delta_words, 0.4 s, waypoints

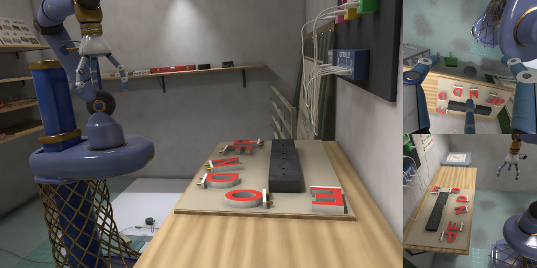R -309 61 949, 0 100 0, 49 0 87, 127, tips 0 -71 147, 62 35 147, -62 35 147. Base. Camera 379, -2 24 97, 100 9 0

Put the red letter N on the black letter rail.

R right 68 down 45 away 4 cw 31 close 26t500510500i485492500m514492500
